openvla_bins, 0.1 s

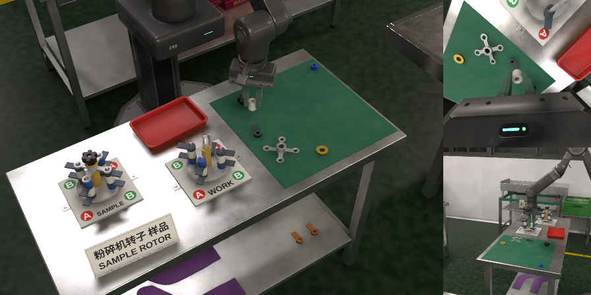R 80 -119 1432, 4 67 74, -97 -15 19, 20. Base. Camera 1802, -3 -68 -73

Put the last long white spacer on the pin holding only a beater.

112 137 118 128 128 128 34 128 128 128
